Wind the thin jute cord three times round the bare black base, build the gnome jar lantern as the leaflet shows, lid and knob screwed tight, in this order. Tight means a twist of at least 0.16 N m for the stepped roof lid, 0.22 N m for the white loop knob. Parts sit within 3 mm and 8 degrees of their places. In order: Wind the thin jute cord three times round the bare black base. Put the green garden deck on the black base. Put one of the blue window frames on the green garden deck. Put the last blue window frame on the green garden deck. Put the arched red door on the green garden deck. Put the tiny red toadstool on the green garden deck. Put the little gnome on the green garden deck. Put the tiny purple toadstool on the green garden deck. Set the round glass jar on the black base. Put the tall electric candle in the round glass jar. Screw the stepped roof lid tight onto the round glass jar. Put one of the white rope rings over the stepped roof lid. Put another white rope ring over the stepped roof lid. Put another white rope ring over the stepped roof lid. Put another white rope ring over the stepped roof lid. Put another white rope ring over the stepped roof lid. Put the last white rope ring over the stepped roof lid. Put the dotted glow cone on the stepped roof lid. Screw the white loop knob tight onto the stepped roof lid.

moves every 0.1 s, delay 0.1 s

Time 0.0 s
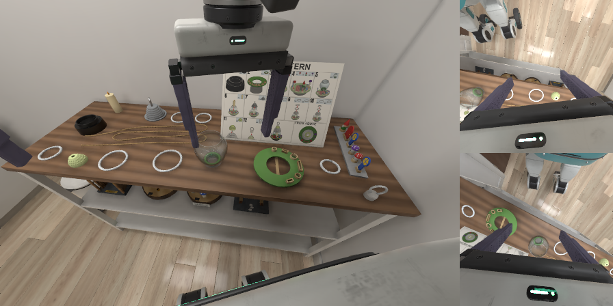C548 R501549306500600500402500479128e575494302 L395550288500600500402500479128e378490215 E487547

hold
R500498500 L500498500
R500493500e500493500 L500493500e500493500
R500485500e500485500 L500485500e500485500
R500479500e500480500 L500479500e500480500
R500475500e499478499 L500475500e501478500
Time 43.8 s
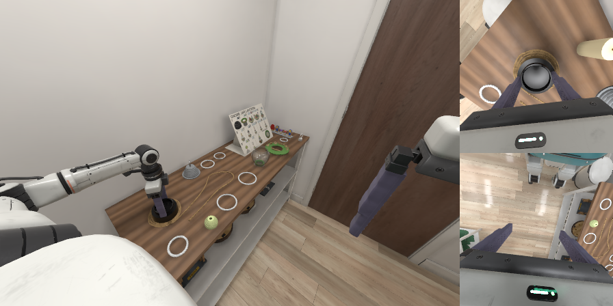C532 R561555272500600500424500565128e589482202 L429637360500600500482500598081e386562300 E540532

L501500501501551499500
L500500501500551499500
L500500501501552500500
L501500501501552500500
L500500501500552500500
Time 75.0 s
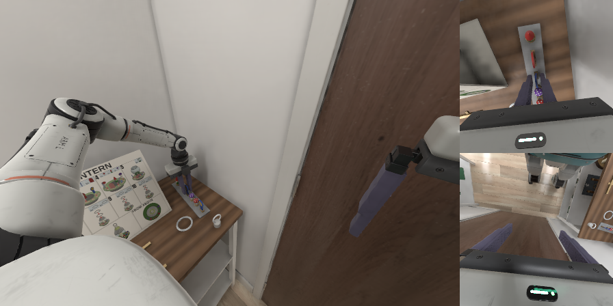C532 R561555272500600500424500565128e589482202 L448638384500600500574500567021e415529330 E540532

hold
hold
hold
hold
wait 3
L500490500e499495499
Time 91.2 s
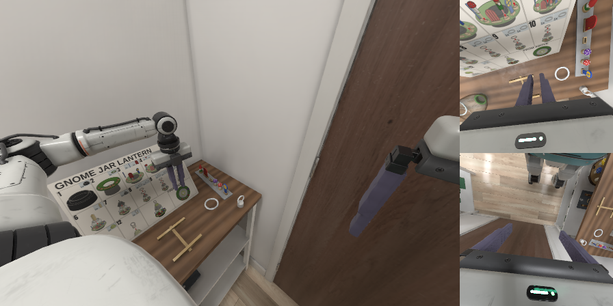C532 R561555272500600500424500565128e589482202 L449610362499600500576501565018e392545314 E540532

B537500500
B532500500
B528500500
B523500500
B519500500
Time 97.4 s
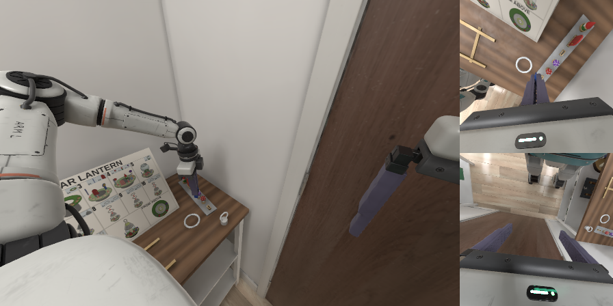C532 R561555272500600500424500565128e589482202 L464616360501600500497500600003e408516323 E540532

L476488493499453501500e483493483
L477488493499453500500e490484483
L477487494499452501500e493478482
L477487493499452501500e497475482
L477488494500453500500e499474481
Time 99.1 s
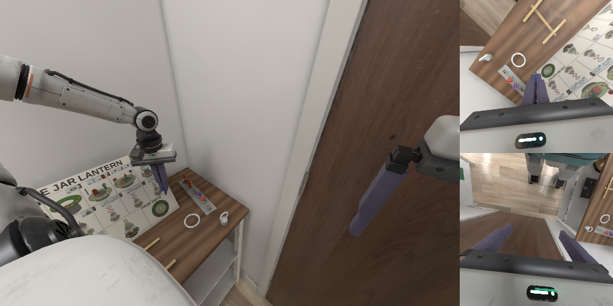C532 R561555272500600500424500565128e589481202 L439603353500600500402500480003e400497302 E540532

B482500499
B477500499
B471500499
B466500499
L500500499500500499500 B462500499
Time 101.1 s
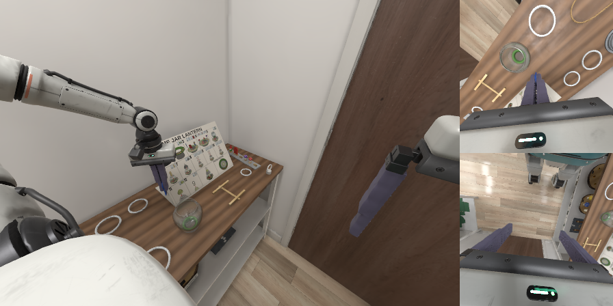C532 R561555272500600500424500565128e589482202 L439603353500600500402500480003e400497302 E540532

B427500498
B428500498
B429500498
B430500498
B432500498
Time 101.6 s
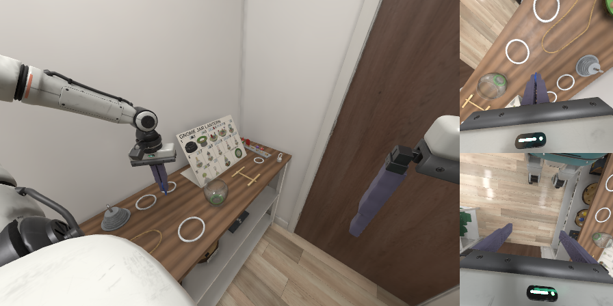C532 R561555272500600500424500565128e589482202 L440603353501600500402501480003e400497302 E540532

B435500499
B438500499
B441500498
B444500498
B448500499
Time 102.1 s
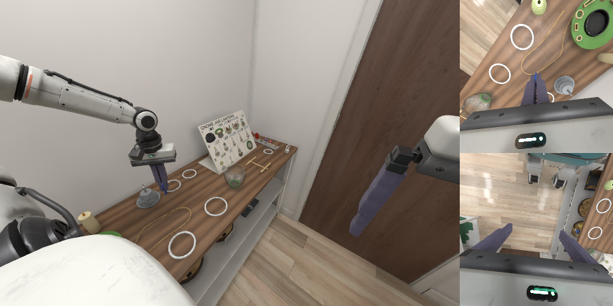C532 R561555272500600500424500565128e589482202 L440603353501600500402501480003e400497302 E540532

B452500499
B456500499
B460500499
B464500499
B469500499
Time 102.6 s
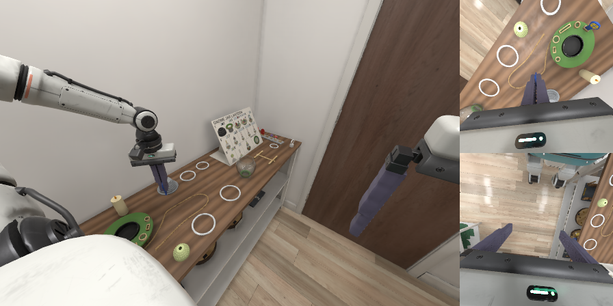C532 R561555272500600500424500565128e589482203 L440603353501600500402501480003e400497302 E540532

B474500499
B480500500
B485500500
B490500500
B495500499
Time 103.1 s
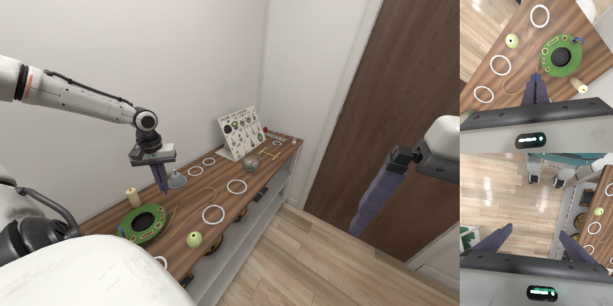C532 R561555272500600500424500565128e589482203 L440603353501600500402501480003e400497302 E540532

hold
hold
hold
hold
L491507491500499500500
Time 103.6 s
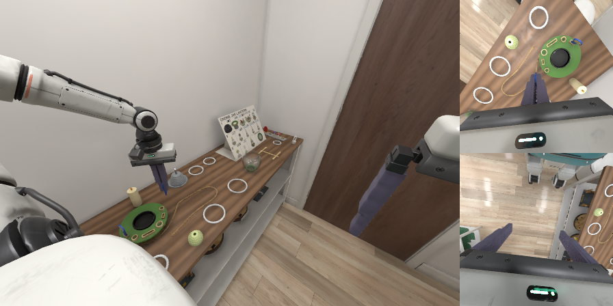C532 R561555272500600500424500565128e589481202 L440603353500600500402500480003e400497302 E540532

L482514484
L484518485501499500500
L490519491
L496513496500499501500
hold
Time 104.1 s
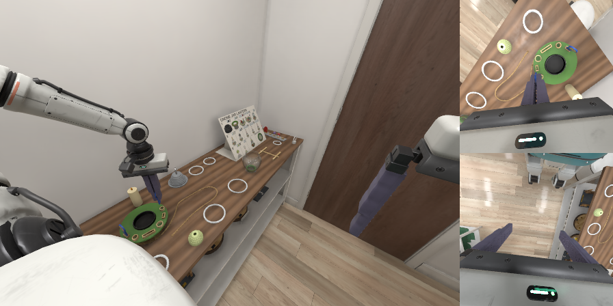C532 R561555272500600500424500565128e589482203 L434611348500600501402501479003e398497300 E540532

hold
hold
hold
hold
hold
L500514500
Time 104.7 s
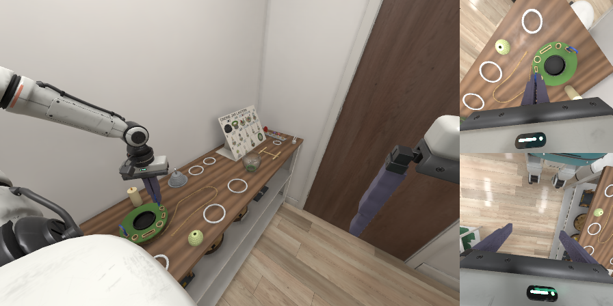C532 R561555272500600500424500565128e589482202 L433612347500600500402500478003e398497300 E540532

L500528500
L500534500
L500529501
L500517500500500500500
hold
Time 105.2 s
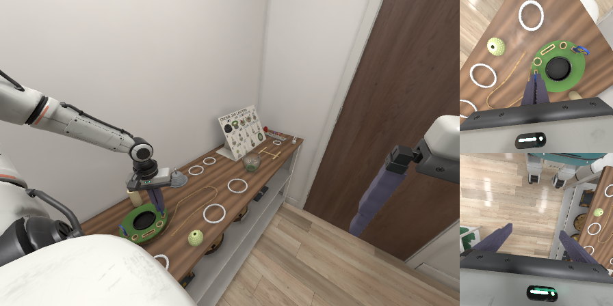C532 R561555272500600500424500565128e589481202 L433625347500600500402500478003e398504307 E540532

hold
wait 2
L500503500
L500506500
L500509500e502504505
L500509501e502504505
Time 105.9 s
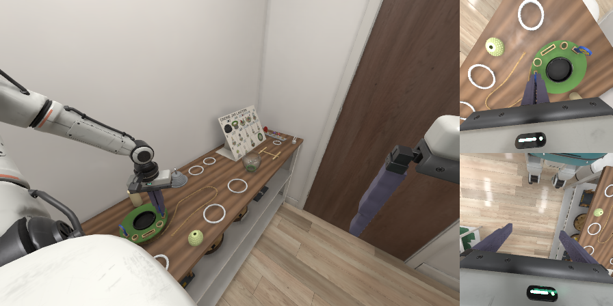C532 R561555272500600500424500565128e589482202 L433627347500600500402500478003e398506308 E540532

L500506500e501503503
hold
hold
hold
L500500500500500499515
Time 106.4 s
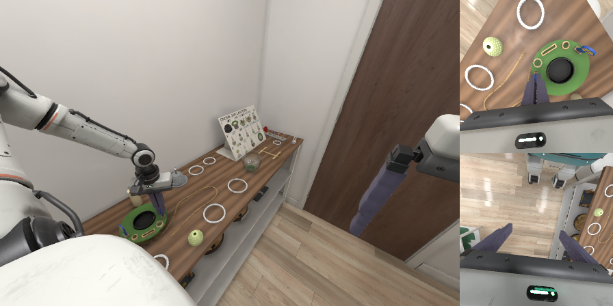C532 R561555272500600500424500565128e589481202 L433629348500600500402500478003e399507310 E540532

hold
L500500500500500500500
hold
hold
hold
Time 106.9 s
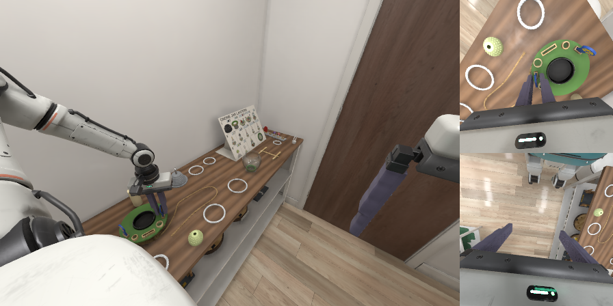C532 R561555272500600500424500565128e589481202 L433629347500600500402500478018e399507310 E540532

R504500494 L500489500
R510500485 L500470500
R515500477 L500460503500506500500
R517500473e512503472 L500465508500516500500
R517500473e511504470 L499476515500528500500
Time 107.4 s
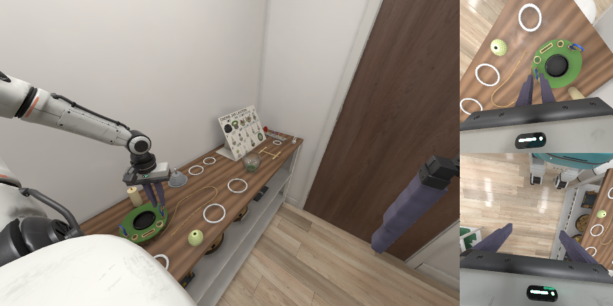C532 R565555265500600500424500565128e592483197 L433617349500600500401500485018e398501304 E540532

R517500474e510507471 L498485522500540500500
R518500474 L499490523500542500500
R518499473e515516474 L500493518500534501500
R517500473e516519475 L500495511500521501500
R518501473 L500498505500509500500
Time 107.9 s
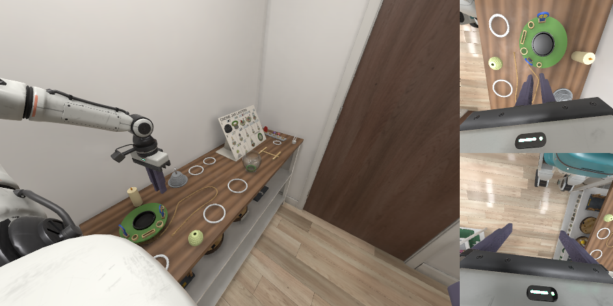C532 R575555250500600501424499565128e599488180 L433610358500600500412500547018e394506304 E540532

R518500474
R517499474
R517500473
R517500473e503517473
R517500473e504520475
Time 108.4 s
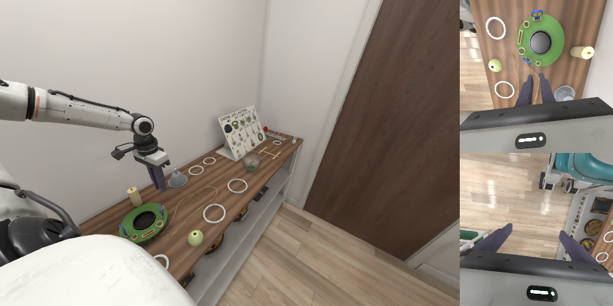C532 R584555235500600501424499565128e604499165 L433610359501600500414501551018e394507305 E540532

R517500473e507526478
R517500474
R516500477
R511500484
R505500493
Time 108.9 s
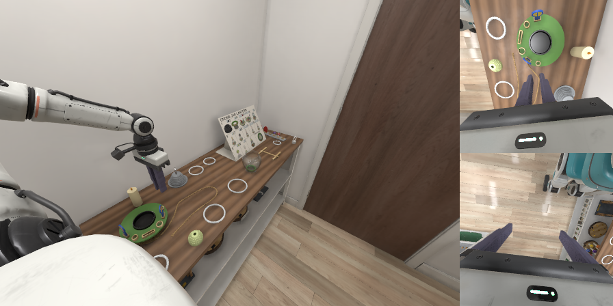C532 R593555222499600501424499565128e606511152 L433610359501600500414501550018e394507305 E540532

hold
R500500500
hold
B501500500
B505500500
B510500500
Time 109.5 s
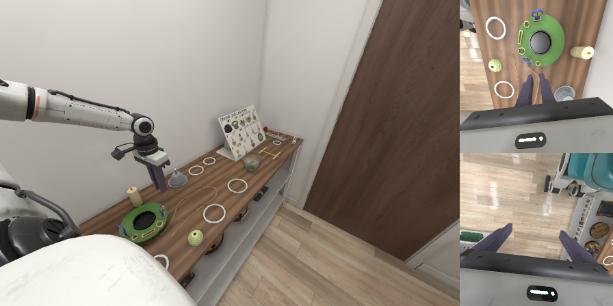C532 R594555220500600500424500565128e607513151 L433610359501600500414501550018e394507305 E540532

B515500500
B519500500
B524500501
B529500501
B534500501
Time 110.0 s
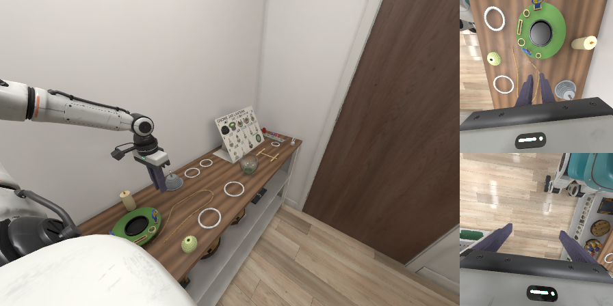C532 R594555221500600500424500565128e607513151 L433610359501600500414501550018e394507305 E540532

B538500500
B542500501
B546500501
B550500501
B553500501
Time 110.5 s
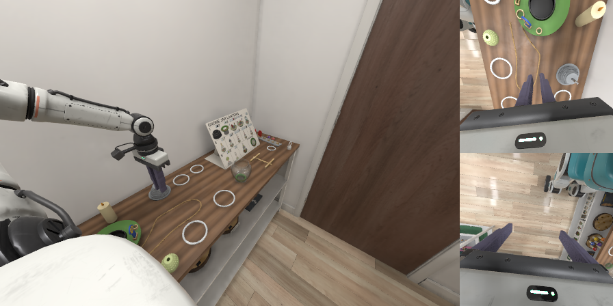C532 R594555221500600500424500565128e607513151 L433610359501600500414501550018e394507305 E540532

B556500501
B560500501
B563500501
B565500501
B567500501
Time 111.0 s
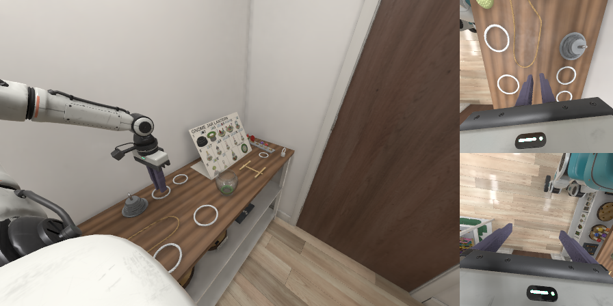C532 R594555221500600500424500565128e607513151 L433610359501600500414500550018e394507305 E540532

B570500501
B571500502
B572500502
B573500501
B574500501
